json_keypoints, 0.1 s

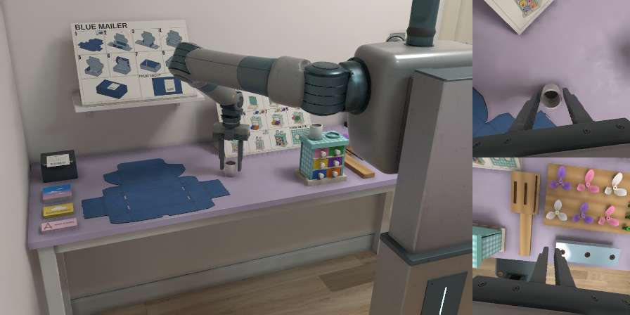R 570 -322 217, 0 0 -100, 0 -100 0, 14. L 639 281 36, 0 0 -100, -50 -87 0, 55. Base. Camera -884 783 762, 87 -30 -39, -32 -95 1
{"right": {"points": [569.3, -322.4, 336.5, 569.8, -305.0, 216.6, 569.7, -339.2, 216.5]}, "left": {"points": [638.5, 280.9, 156.0, 620.1, 248.1, 36.0, 657.8, 313.2, 36.1]}, "base": [0.0, 0.0, 0.000]}

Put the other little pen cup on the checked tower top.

{"right": {"points": [569.0, -322.5, 336.5, 569.5, -305.1, 216.6, 569.5, -339.2, 216.5]}, "left": {"points": [638.4, 281.0, 154.3, 620.1, 248.2, 34.3, 657.8, 313.3, 34.4]}}
